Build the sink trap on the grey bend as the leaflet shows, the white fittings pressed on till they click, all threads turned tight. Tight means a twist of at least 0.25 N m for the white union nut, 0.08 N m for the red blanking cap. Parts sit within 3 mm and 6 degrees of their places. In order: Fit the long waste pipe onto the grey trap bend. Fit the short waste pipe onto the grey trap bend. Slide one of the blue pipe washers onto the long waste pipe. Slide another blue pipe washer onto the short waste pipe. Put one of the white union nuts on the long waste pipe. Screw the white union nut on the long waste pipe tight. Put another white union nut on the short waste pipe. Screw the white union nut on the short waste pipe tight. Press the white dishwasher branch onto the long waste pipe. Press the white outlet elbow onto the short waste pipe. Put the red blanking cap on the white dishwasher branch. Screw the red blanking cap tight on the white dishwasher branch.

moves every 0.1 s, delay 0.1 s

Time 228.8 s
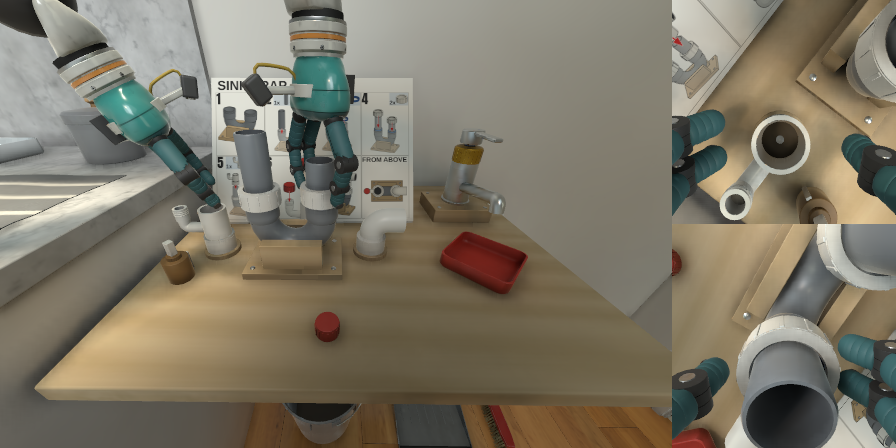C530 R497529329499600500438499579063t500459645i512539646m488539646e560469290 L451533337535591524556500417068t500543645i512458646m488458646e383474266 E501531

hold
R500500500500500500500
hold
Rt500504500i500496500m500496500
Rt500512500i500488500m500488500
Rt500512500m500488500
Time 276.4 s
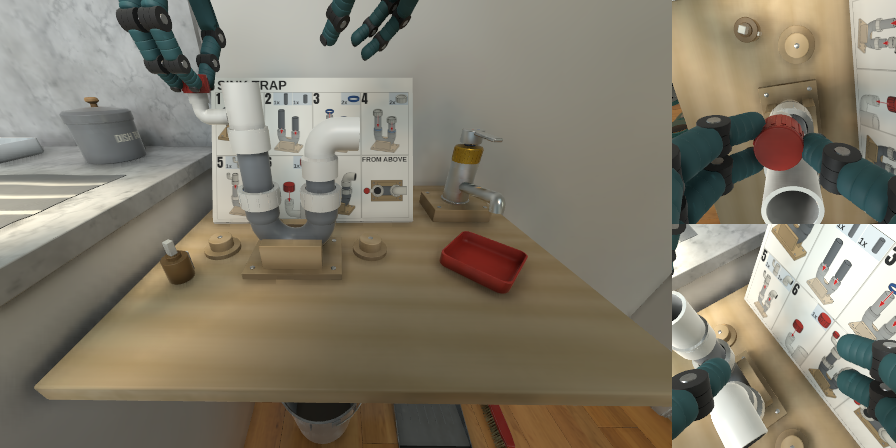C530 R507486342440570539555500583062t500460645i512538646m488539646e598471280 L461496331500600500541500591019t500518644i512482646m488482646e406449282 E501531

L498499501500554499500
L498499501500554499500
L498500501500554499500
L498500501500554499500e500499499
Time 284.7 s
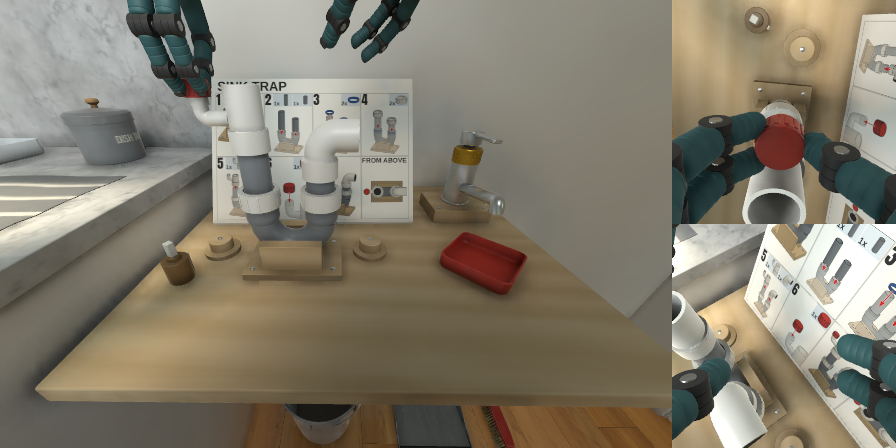C530 R507487342440570539555500583062t500460645i512538646m488539646e598472279 L461497331500600501519499598019t500518645i512482647m488482646e406450281 E501531

L499500500500558499500
L498500500500558500500
L498500500500559500500e499500500
L498500501500559500500
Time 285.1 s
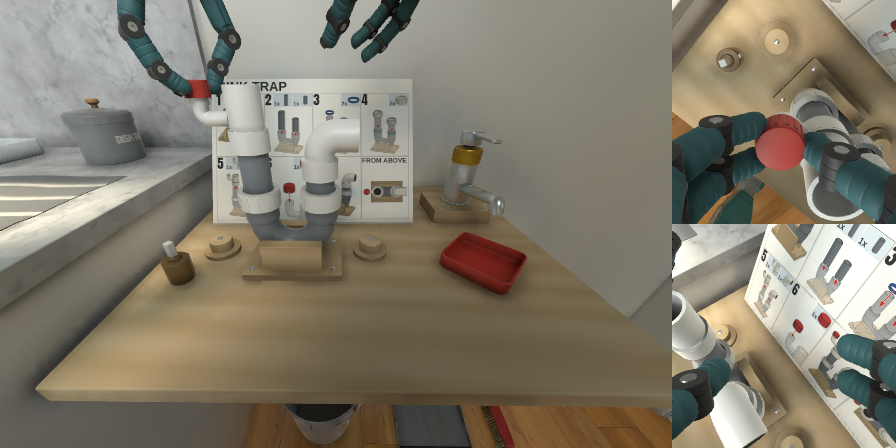C530 R507486342440570539555500583062t500460645i512538646m488539646e598472279 L461497331500600500588500547018t500518645i512482647m488483646e406452282 E501531

L498500501500558499500
L498500501500547499500
L498500501501530500500
L499500502501519500500
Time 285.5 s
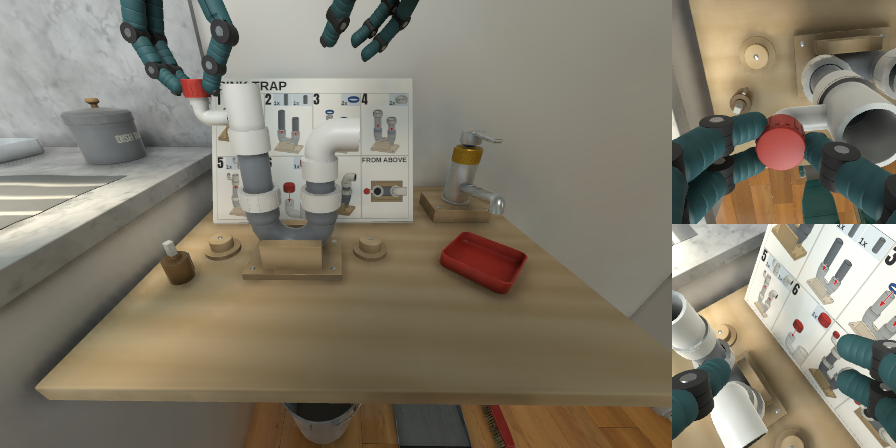C530 R507486342440570539555500583062t500460645i512538646m488539646e598472280 L461497330500600500596500473018t500518645i512483646m488483646e406452282 E501531

L499500502500516500500
L499500502500515500500
L499500502500515499500
L499500502500515499500
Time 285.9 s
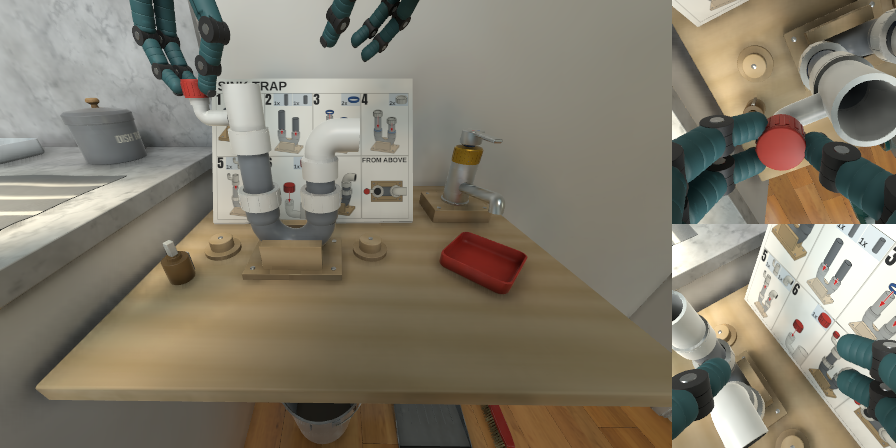C530 R507486342440570539555500583062t500460645i512538646m488539646e598472280 L461497330500600500587500450018t500518645i512483646m488483646e406453282 E501531

L499500502500516500500
L499500502500513500500
L499500502500508500500
L499500502501506500500
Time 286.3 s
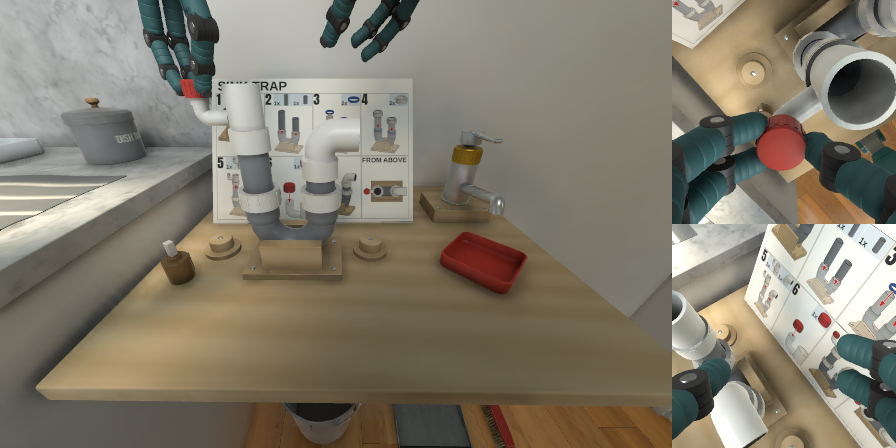C530 R507486342440570539555500583062t500460645i512538646m488539646e598472280 L461497330500600500574500433018t500518645i512483646m488483646e406453282 E501531

L500500501500499500500
hold
hold
hold
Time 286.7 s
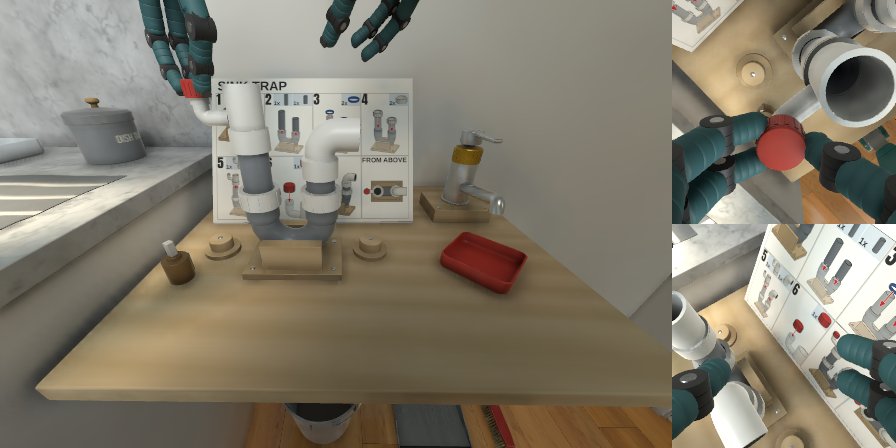C530 R507486342440570539555500583062t500460645i512538646m488539646e598472280 L461497330500600500574500433020t500520646i512482647m488483646e406453282 E501531

hold
Lt500486494i500511496m500507498
Lt500494498i500504499m500503499
Lt500501500i500499500m500499500
Lt500502500i500498500m500498500
Lt500503500i500497500m500497500
Lt500503500i500496500m500496500
Lt500505500i500495500m500494500
Lm500496501
Lt500502500
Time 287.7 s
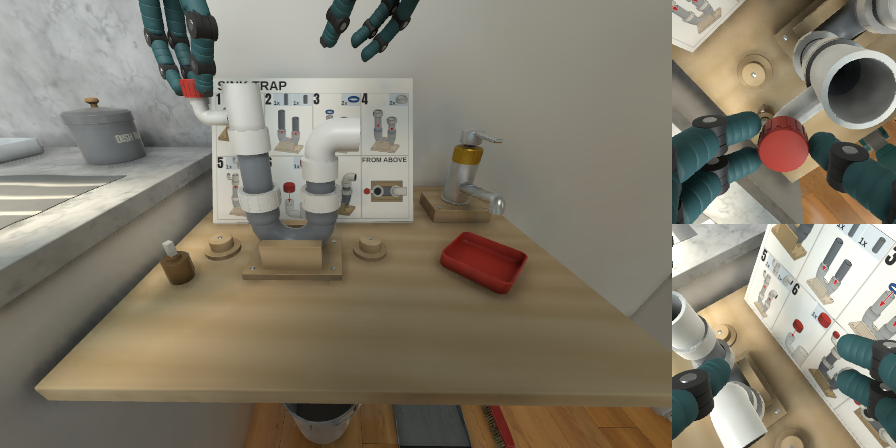C530 R507486342440570539555500583062t500460645i512538646m488539646e598472279 L461497331500600500574500433030t500525646i512477647m488477646e406453282 E501531

hold
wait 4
L500488499501500499500
L499475498504500496500
L494467494512500489500
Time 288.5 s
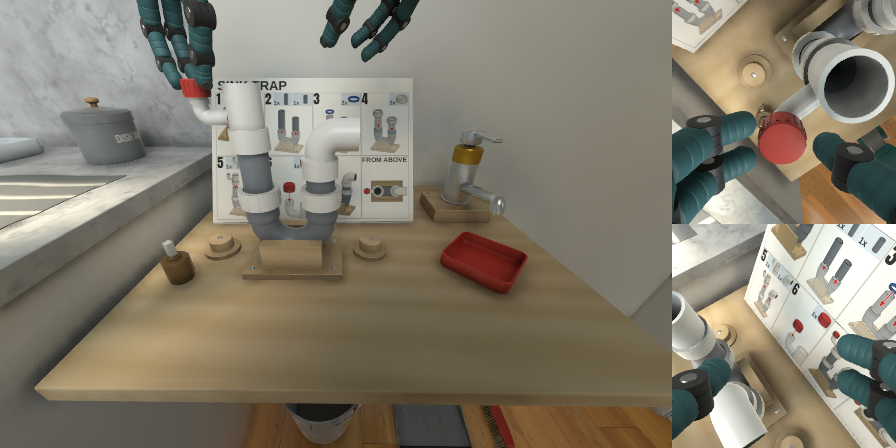C530 R507486342440570539555500583062t500460645i512538646m488539646e598472279 L461492330503600503574500433033t500526646i512476647m488476647e404451281 E501531

L488466488520499483500
L483466482524498480500
L481468479524498479500
L483472480521499481500
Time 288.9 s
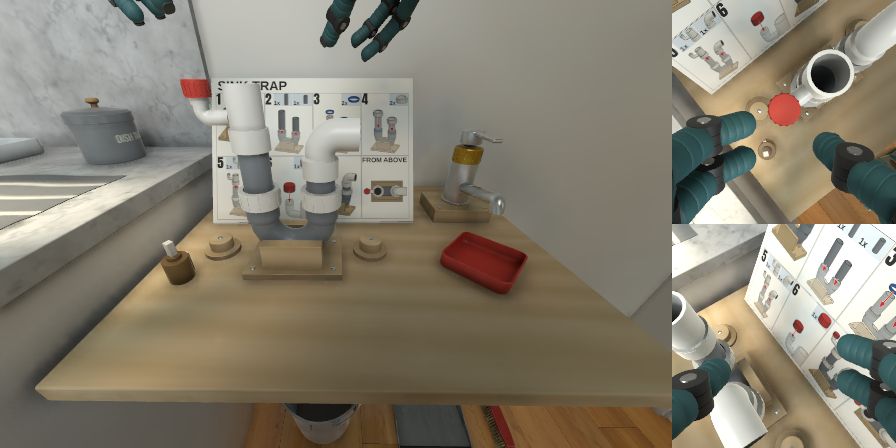C530 R507486342440570539555500583062t500460645i512538646m488539646e598472280 L455477324529589535576501435033t500526646i512476647m488476647e381450262 E501531

L486476482518500484500
L490481487514500487500
L493487491509500491500
L496494496504500495500
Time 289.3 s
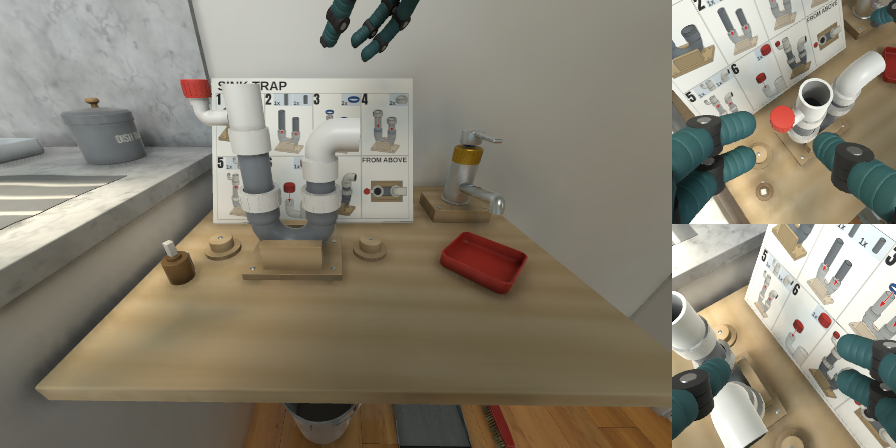C530 R507486342440570539555500583062t500460645i512538646m488539646e598472280 L451468318545572553576500435033t500526646i512476647m488476647e369448242 E501531

hold
L500500500500500500500
hold
L500500500
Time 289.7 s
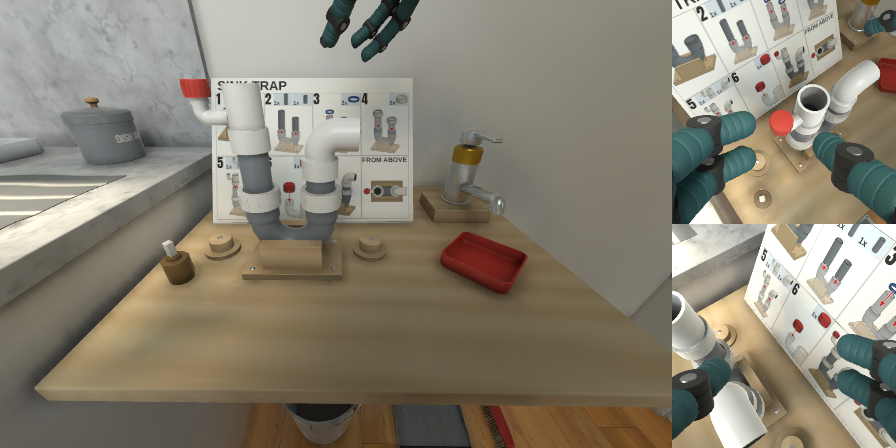C530 R507486342440570539555500583062t500460645i512538646m488539646e598472279 L450467317546571554576500435033t500526646i512476647m488476647e368448240 E501531

hold
hold
hold
hold
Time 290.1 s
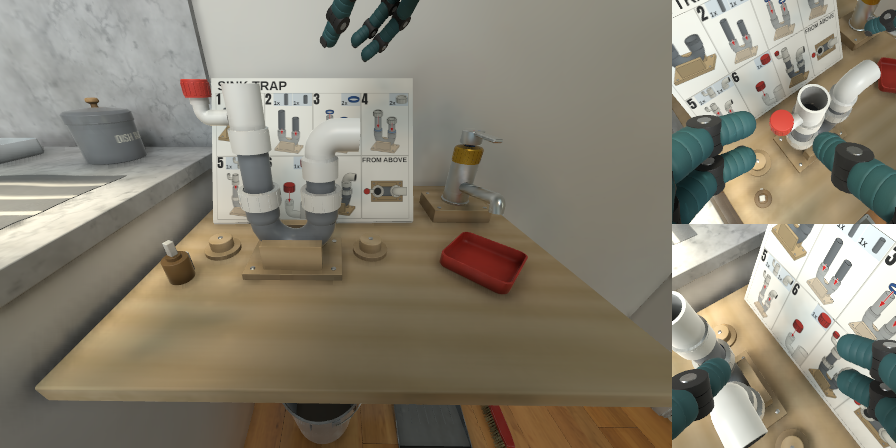C530 R507486342441570539555500583062t500460645i512538646m488539646e598472279 L450468318546571554576500435033t500526646i512476647m488476647e368448241 E501531

hold
hold
hold
hold
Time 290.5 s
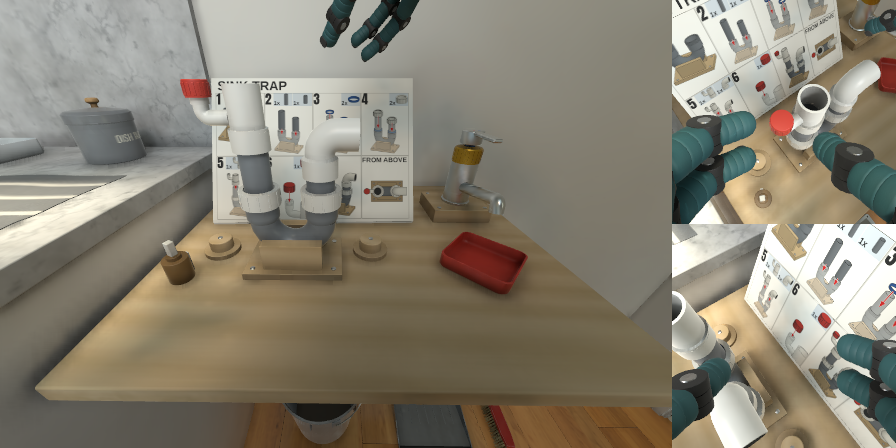C530 R507486342441570539555500583062t500460645i512538646m488539646e598472280 L450468318546571554576500435033t500526646i512476647m488476647e368448241 E501531

done
